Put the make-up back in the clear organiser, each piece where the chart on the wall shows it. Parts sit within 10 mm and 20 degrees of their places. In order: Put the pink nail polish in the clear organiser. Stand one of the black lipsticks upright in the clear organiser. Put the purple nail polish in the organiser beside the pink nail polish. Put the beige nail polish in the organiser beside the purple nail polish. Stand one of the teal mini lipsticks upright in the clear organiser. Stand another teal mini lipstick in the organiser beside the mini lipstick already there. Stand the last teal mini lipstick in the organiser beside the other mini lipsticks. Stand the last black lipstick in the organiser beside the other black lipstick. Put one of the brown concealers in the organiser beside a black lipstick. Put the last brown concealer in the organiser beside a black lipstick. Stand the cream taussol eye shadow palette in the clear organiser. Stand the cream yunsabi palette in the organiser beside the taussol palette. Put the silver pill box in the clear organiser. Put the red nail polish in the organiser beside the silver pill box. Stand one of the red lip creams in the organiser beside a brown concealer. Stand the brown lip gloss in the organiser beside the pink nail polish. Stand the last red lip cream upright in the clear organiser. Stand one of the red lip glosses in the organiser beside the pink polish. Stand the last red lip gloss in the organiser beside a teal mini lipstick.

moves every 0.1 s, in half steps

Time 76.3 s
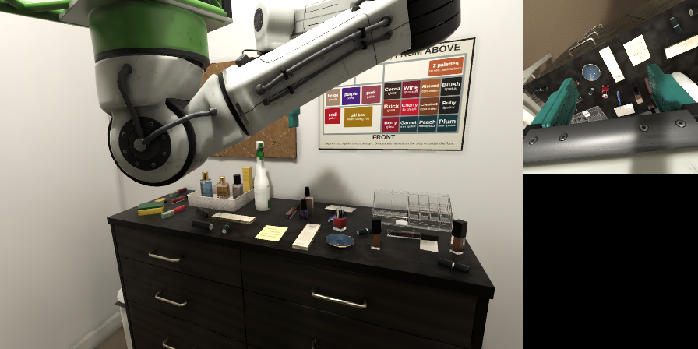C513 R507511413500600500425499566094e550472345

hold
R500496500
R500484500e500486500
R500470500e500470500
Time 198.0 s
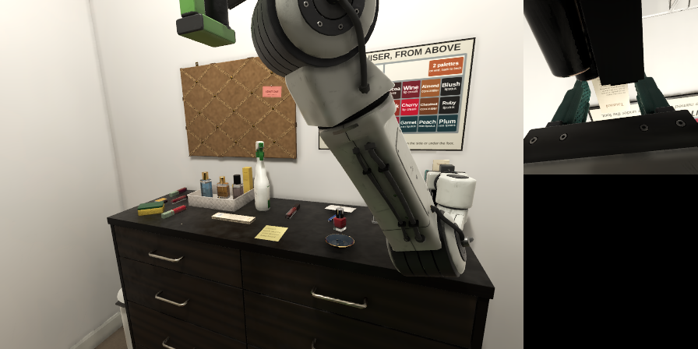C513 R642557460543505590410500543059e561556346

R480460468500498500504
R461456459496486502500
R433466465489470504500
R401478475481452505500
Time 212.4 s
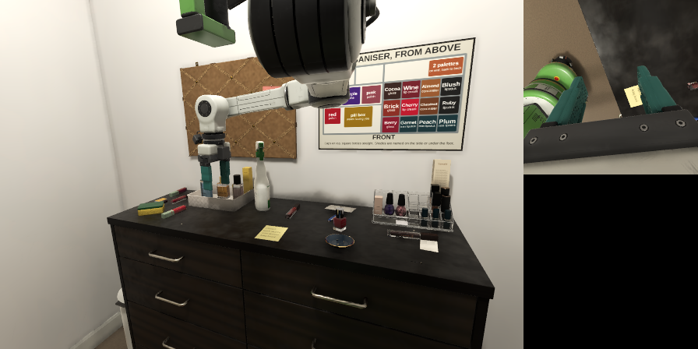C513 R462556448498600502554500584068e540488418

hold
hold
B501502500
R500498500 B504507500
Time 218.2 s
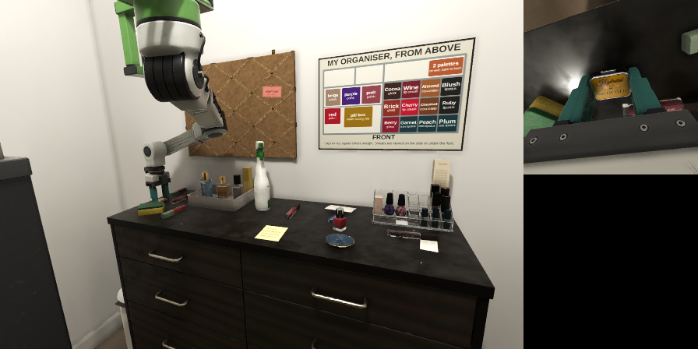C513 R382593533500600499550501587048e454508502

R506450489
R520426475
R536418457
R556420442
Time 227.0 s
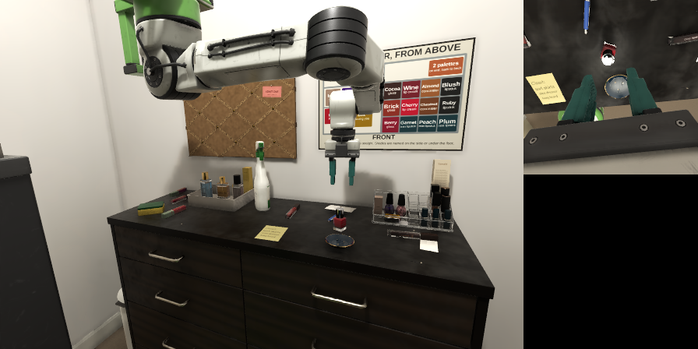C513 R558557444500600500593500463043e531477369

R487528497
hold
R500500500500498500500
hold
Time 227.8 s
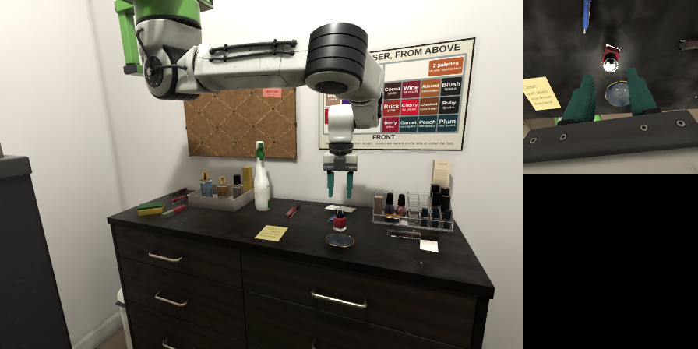C513 R556569444500600500594500467043e531482369

R500578500500496500460
R498566499500496500460
R500546500500498500460
R500524500
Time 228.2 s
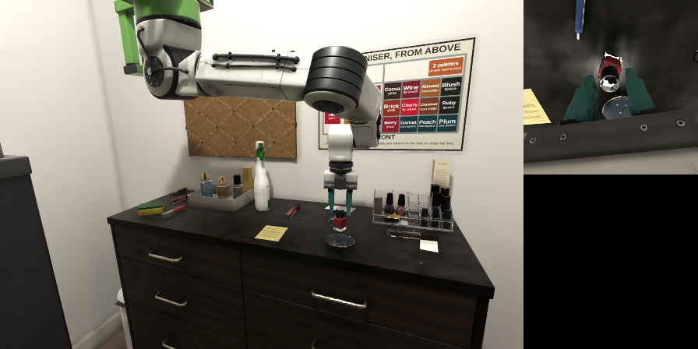C513 R556581444500600500595500468039e531490372

R500508500500500500461
hold
hold
hold
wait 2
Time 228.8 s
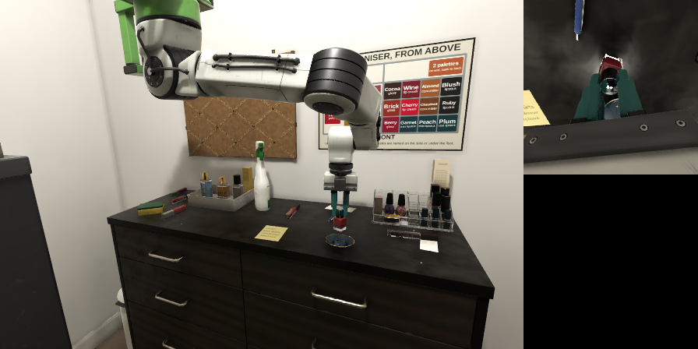C513 R556582444499600500595500468022e531491372

R500474500
R504450501500498500500
R522432508500492500500
R543426517500486500500e511466515
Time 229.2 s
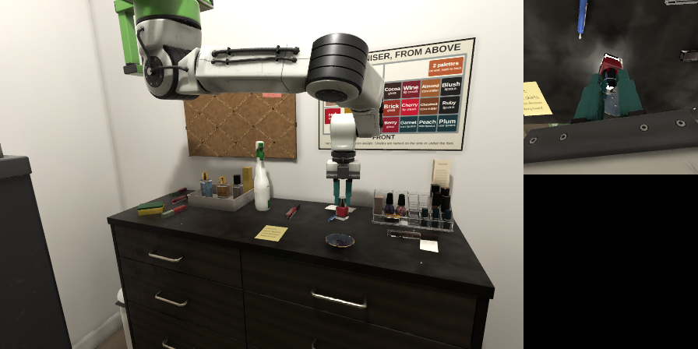C513 R558573444500600500596500471022e532485371

R566430526500480500500e519476534
R585442532500474500500
R598458535500470500500
R601474537500470500500
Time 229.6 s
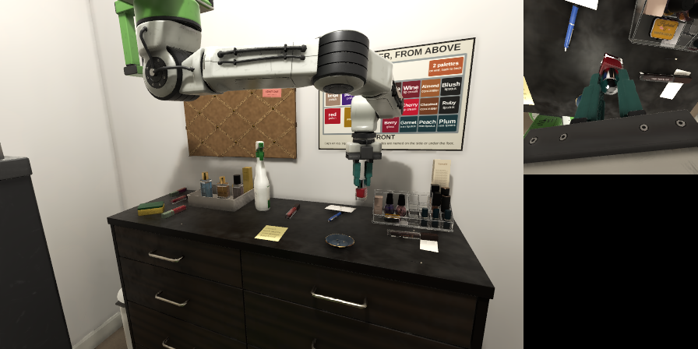C513 R578560452499600500600501491022e537481381

R594494534501472498500
R579510530500476497500
R553522518500482497500
R529528511
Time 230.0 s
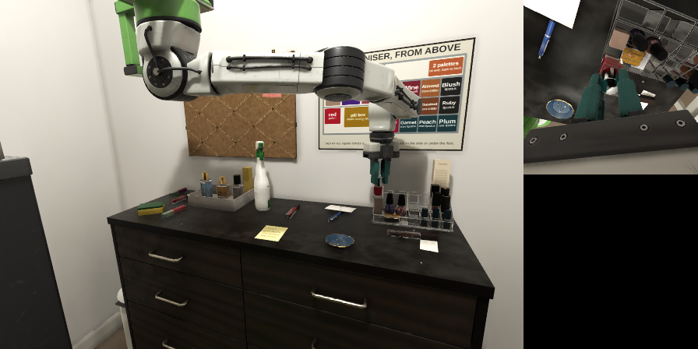C513 R593562457500600500600500507022e541485395

R513520503501496498500
R503508500500498500500
hold
hold
hold
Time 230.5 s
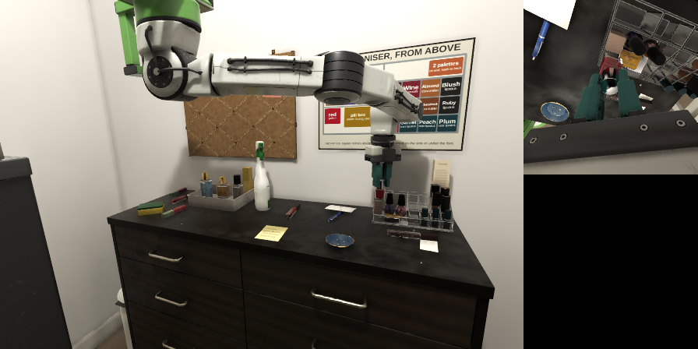C513 R594564457500600500600500508022e541486397

R500512500
R500524500
R500538500
R502544501
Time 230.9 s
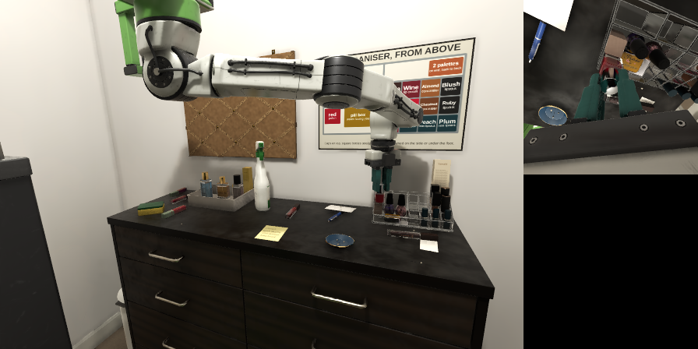C513 R594569457500600500600500508022e541489398

R500550500
R500548500
R498536499
R500520500
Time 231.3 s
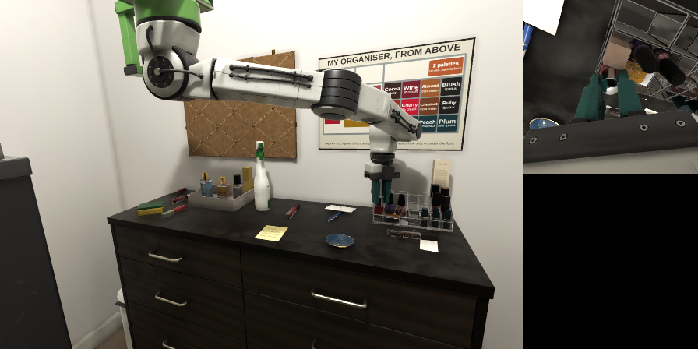C513 R594579457500600500600500508022e540495400

R500510500
R500508500500500500511
hold
hold
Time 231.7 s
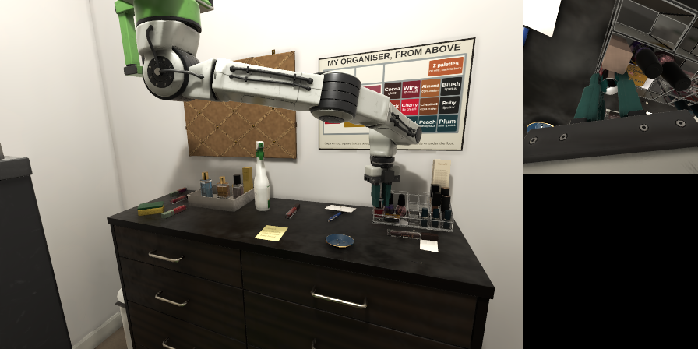C513 R594581457500600500600500508022e540496401

hold
hold
hold
R500472500
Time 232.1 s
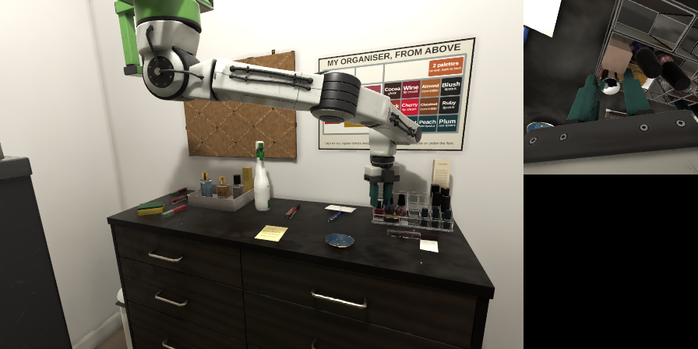C513 R594580457500600500600500508033e540496401

R500446500
R498432499
R494428501500500500505
R485416503
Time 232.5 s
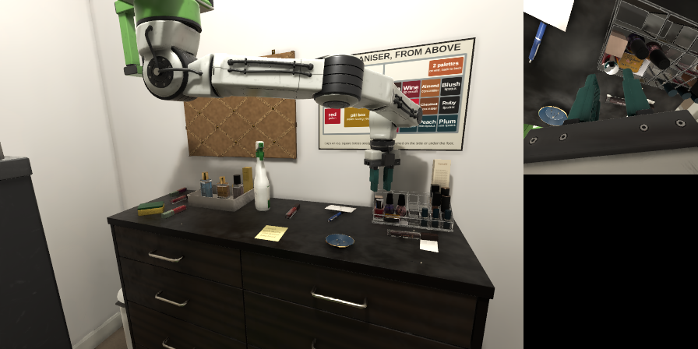C513 R593566458500600500600500508033e541488397

R471404507
R452398514500498500500
R432402522499494502500
R417410528499492502500
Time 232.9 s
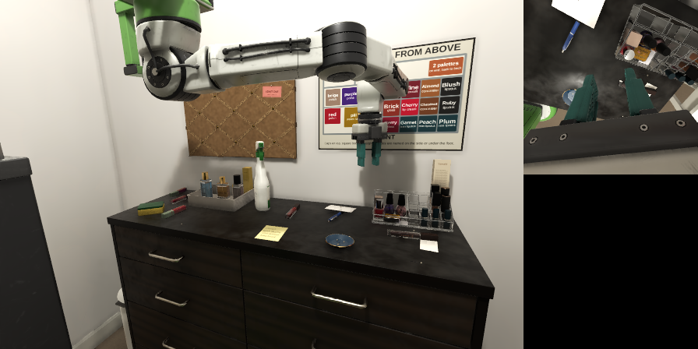C513 R582545461500600499599500511038e540475392

R408420533499490502500
R401432535499486502500
R394442537499484502500
R390452541497482500500
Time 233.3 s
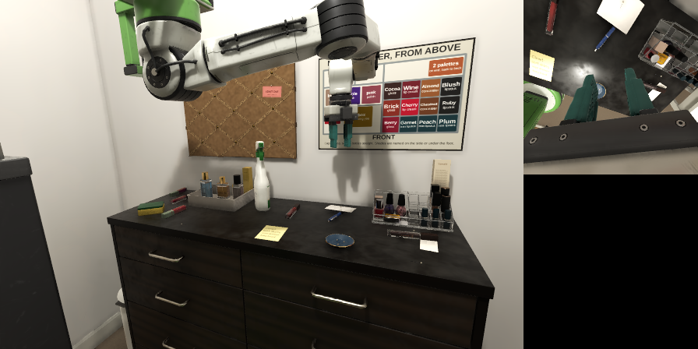C513 R560531468501600498598500520038e538464390

R388458545497478500500
R386464546499476502500
R386470543497474500500
R384474546497472500500
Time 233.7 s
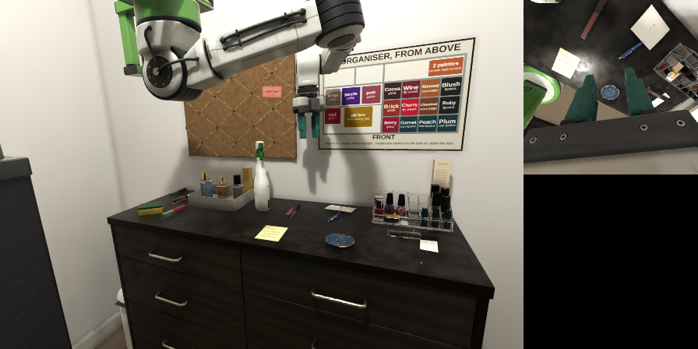C513 R539524477502600497593500536038e539457396

R384478546497470500500
R385482548497470500500
R385486548497468500500
R385490548498464499500
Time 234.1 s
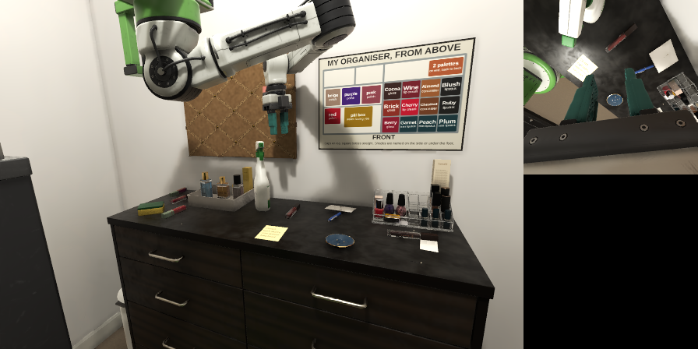C513 R511520488503600495581500559038e539453412

R385494548498462499500
R384498549497462497500
R385500550497460497500
R385502550497458497500
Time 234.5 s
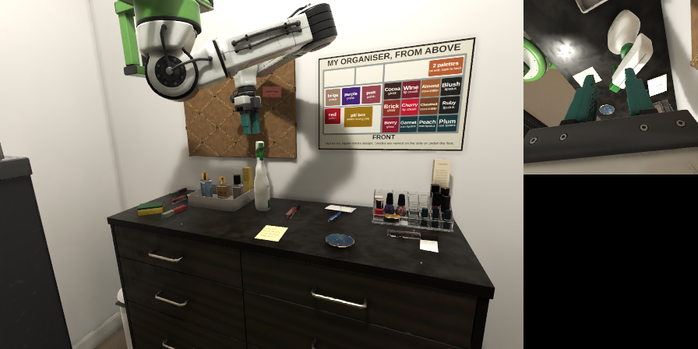C513 R487520498507600495561500580038e536450435

R387504549497456497500
R387508552498456499500
R387512552500454497500
R387516552498452496500
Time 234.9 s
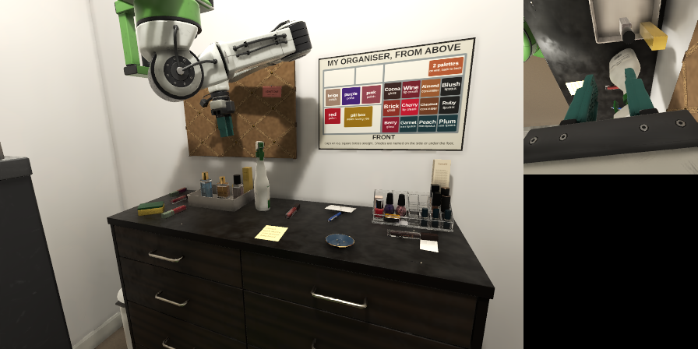C513 R462522509512599496531500595038e525451462

R388518553498450496500
R390522554501450496500
R390524554501448496500
R390528554501446496500
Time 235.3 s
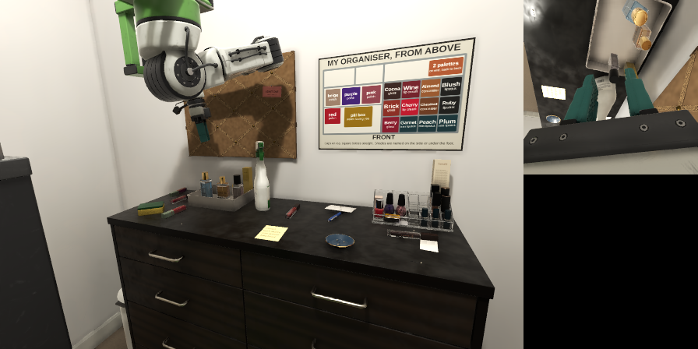C513 R438527520516599500493501600038e506454484

R392532556501444496500
R393538557503444497500
R396542557503444497500
R397548558504442495500
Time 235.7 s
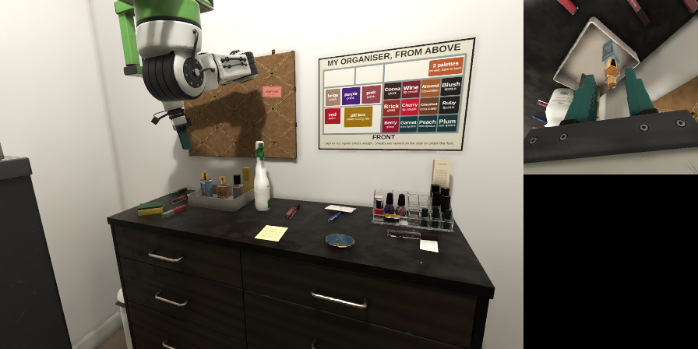C513 R416535532517598508453501588038e484460499

R400554558504442495500
R406562557505442497500
R412570557505444497500
R420580556504448498500
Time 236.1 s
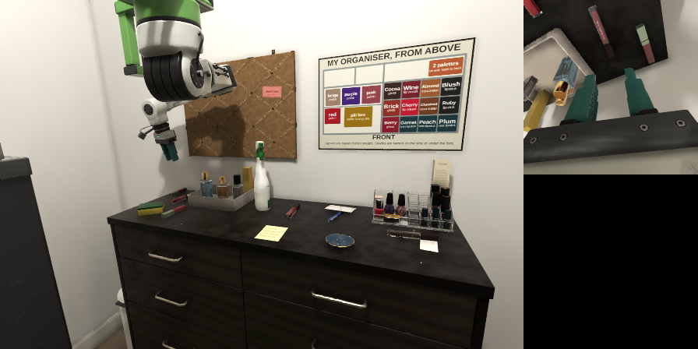C513 R395549544515597518421501562038e464470506

R431590552504452498500
R452594546506462499500
R467592537504472501500
R485578527502484501500
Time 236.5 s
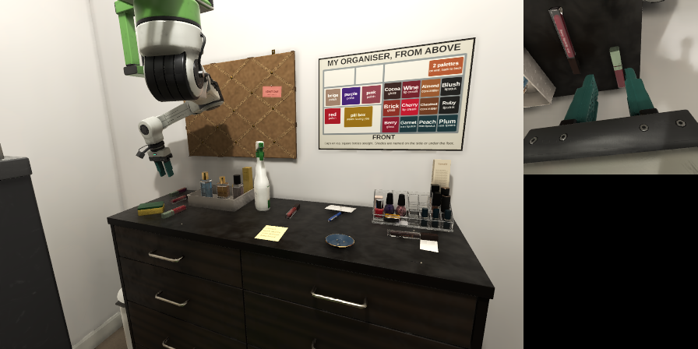C513 R385569553511597523408501539038e451483507

R496558517502494501500
R502530510
R503510503502500501500
hold
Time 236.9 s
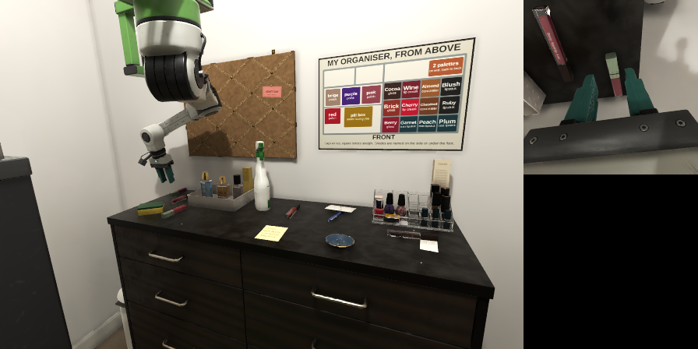C513 R385575554510597524408500538038e449488507

hold
hold
R502524504
R502550510
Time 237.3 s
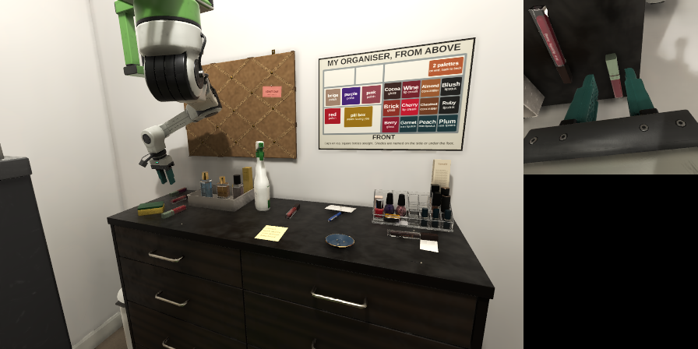C513 R385576555510597524408500538038e448489507

R503566513
R503566513500500500493
R504556511
R504540508502500501493
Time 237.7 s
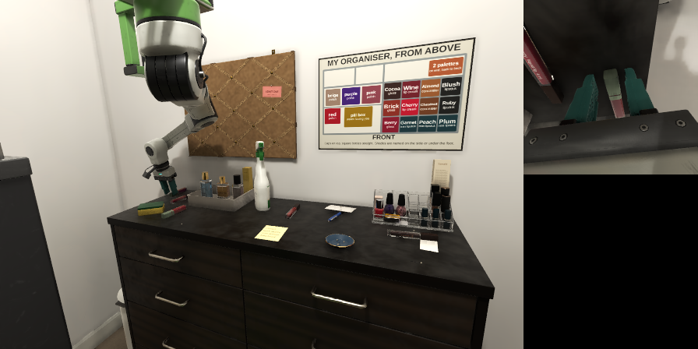C513 R386591557510597524408500538038e444498505

R502520504
hold
R500498500500500500493
hold
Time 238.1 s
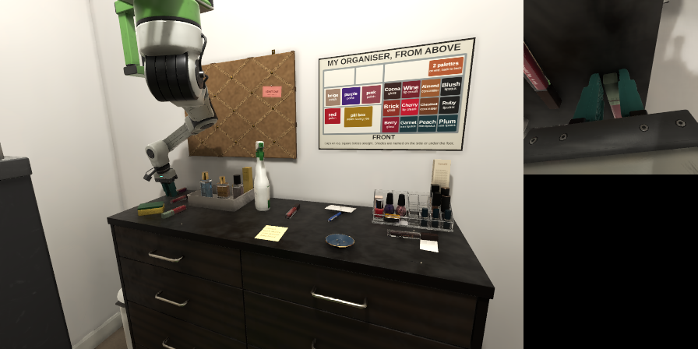C513 R386593558510597524408500538024e444499505

R500498500500500500493
hold
R500500500500500500493
hold
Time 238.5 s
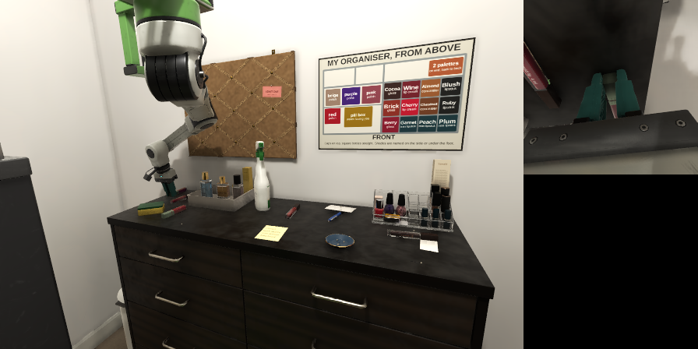C513 R386593558510597524408500538018e444499505

R500498500500500500493
hold
R500494500
R497474500
R496448499
R500420490
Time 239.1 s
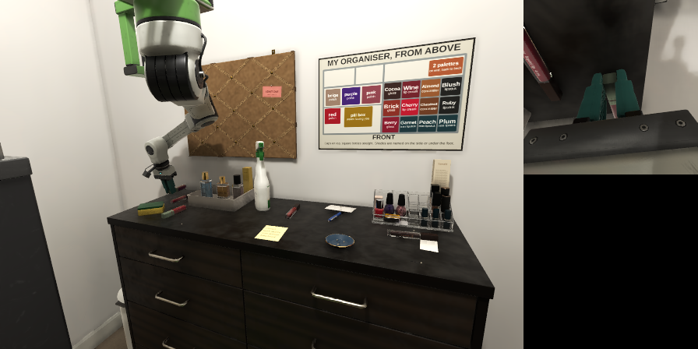C513 R386587558510597524408500538018e445496505

R511404481
R531402463
R551408448e580436501
R567418438497504500500e593442494
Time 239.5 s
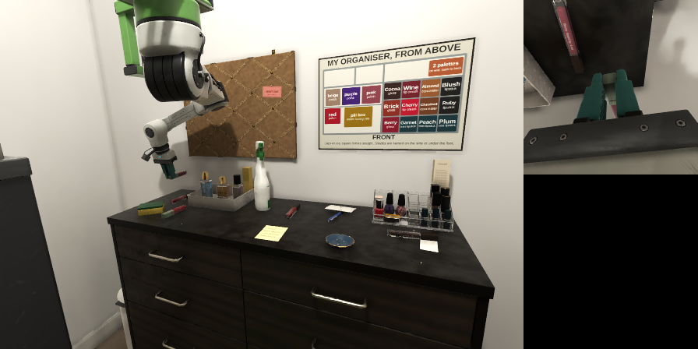C513 R390570552510596524408499538018e458482507

R575428432494510501500
R580436426489522504500
R582446423484534507500
R585452420481542510500
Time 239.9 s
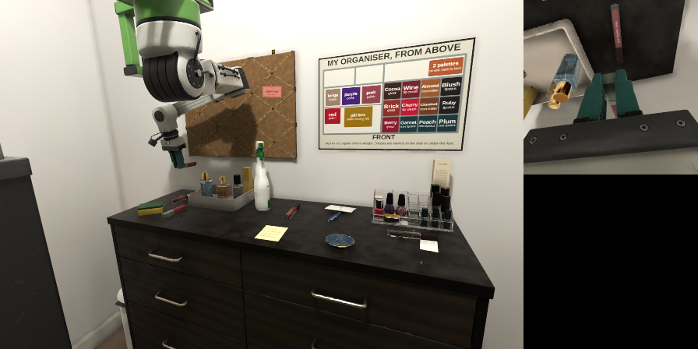C513 R408553536509598517414499551018e478472502

R585454420480548515500
R586458421480554517500
R586462421481558520500
R585464420482560524500
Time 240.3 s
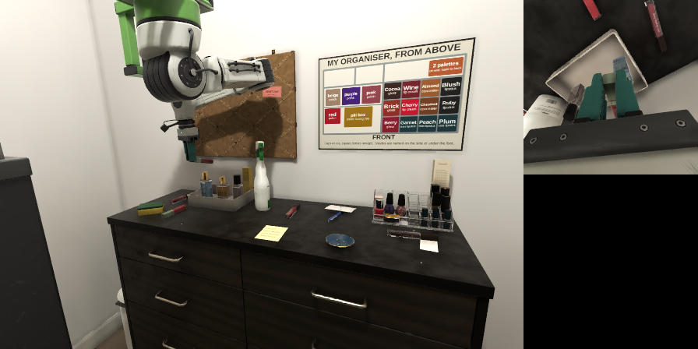C513 R424545521502600503435499576018e502469490

R586466421483562527500
R587468424486562530500
R587470427490562531500
R589472431494564532500
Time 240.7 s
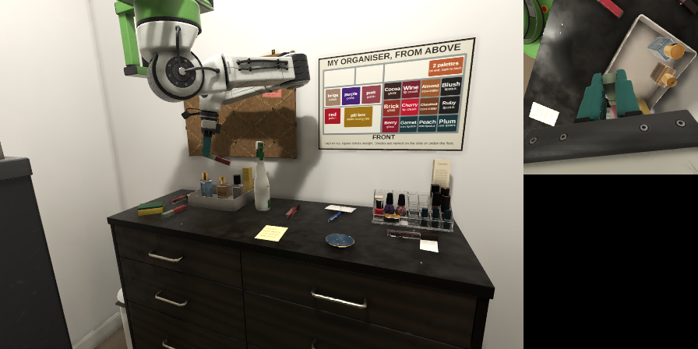C513 R443538505482598496475499597018e528471463

R589474433497564532500
R591474435500564531500
R591476438506564531500
R593478442510562529500
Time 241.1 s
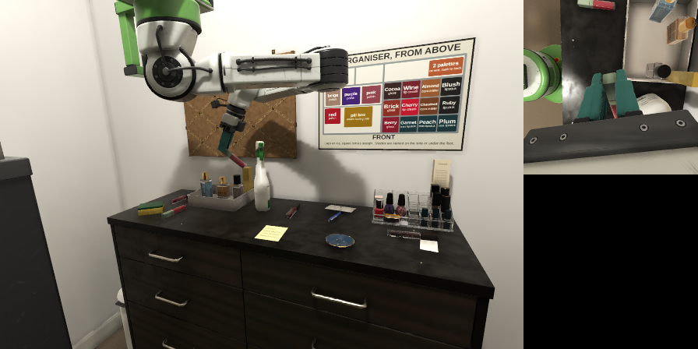C513 R464532490458590513528499596018e543479419

R594480443511560527500
R597482446515560526500
R597484448516560524500
R565488466511540515500
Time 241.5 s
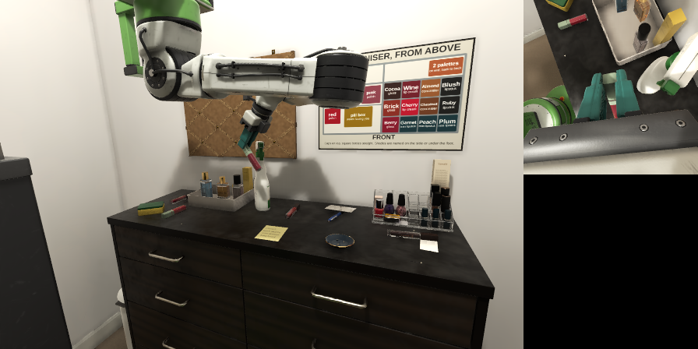C513 R485528478453578542567500574018e533491374

R527496486
R504500498500502500500
R500500500
hold
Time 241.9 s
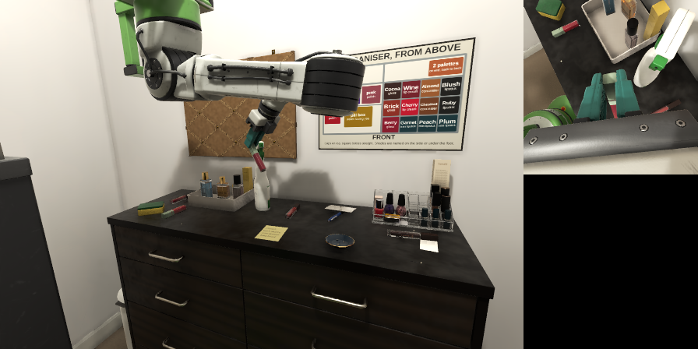C513 R488527476455576547572500570018e529493368

hold
R545496480509524508500
R593492460520548514500
R613488448526558516500
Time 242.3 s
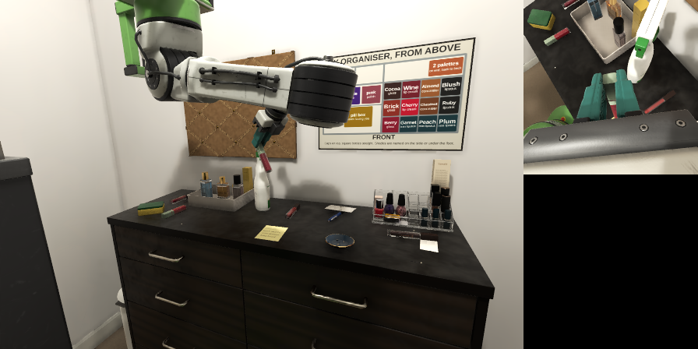C513 R498526472460570559583500556018e520498356

R613490451525558513500
R618492452526556509500
R619492451526556506500
R621496452525552505500
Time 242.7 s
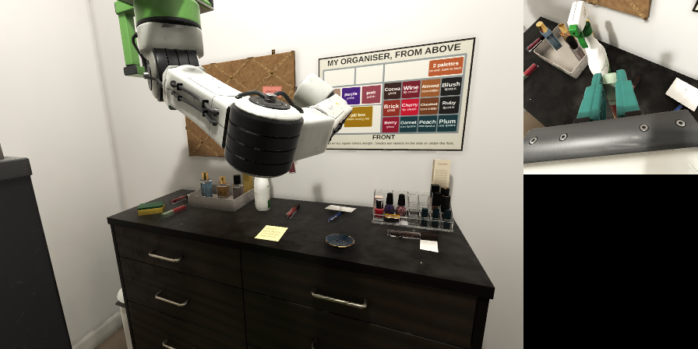C513 R523525462485554583598500518018e496512341

R622498453523550501500
R624500457523546498500
R624502460521544497500
R624508463518540497500
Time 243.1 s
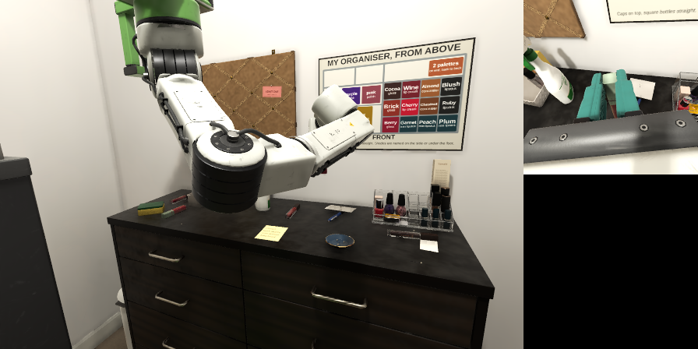C513 R549525453515539591599500484018e486523341

R625510466517536496500
R625514471515530494500
R624518476511524496500
R622522484507518495500
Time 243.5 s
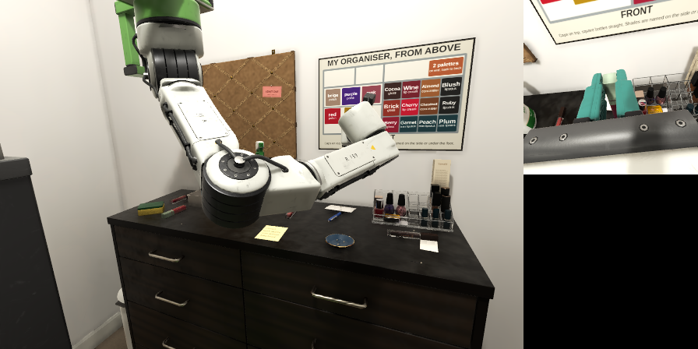C513 R572527447534529589593500464018e489530347

R621524492504512495500
R620530503501506498500
R618534512
R614536522
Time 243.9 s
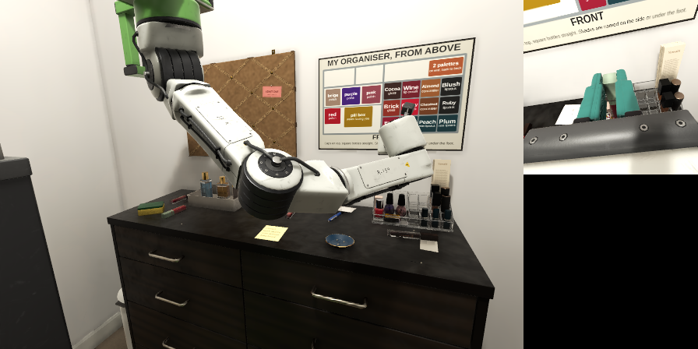C513 R598533445541526587590500457018e503531359

R609538531
R599538538
R583534541
R563524537
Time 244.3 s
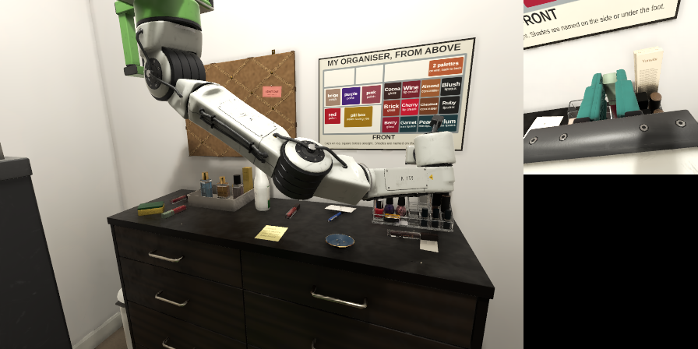C513 R622543451541526587590500457018e518529377

R543516530
R520506519501500498500
hold
hold
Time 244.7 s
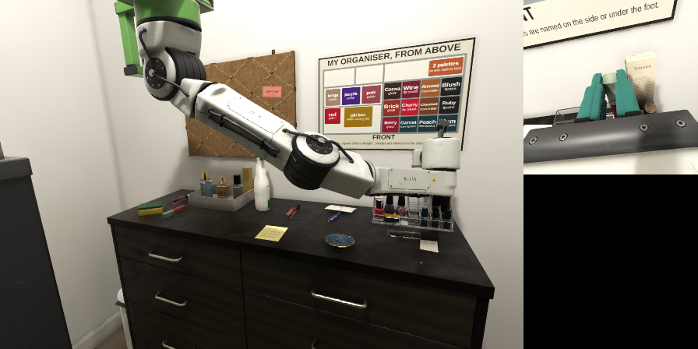C513 R628546455542526587590500457018e523527384

hold
hold
hold
R500510500
R501522498499500502500
